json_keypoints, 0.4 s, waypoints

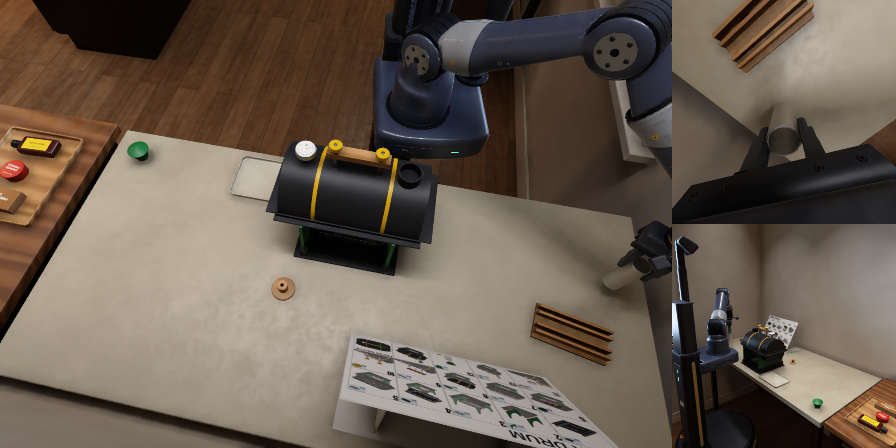R 481 440 879, 0 0 -100, -64 -77 0, 39. Base. Camera 799 -197 1630, -47 0 -88, -3 100 1
{"arm": {"points": [481.2, 439.8, 998.9, 500.2, 462.9, 879.1, 462.6, 417.5, 878.8]}, "base": [0.0, 0.0, 0.000]}

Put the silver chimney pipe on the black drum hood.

{"arm": {"points": [469.1, 426.4, 1012.7, 484.6, 445.5, 892.7, 453.2, 407.4, 892.7]}, "base": [0.0, -0.1, 0.000]}
